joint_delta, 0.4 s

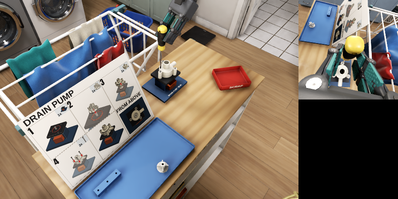R joints 97 58 73 98 123 48 -51, 799 -232 297, 17 63 -76, 97 -25 0, 33. Torso joints 813. Camera 418 387 817, 37 -51 -78, -80 -60 0

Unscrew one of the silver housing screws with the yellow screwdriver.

R486499499495505492487467
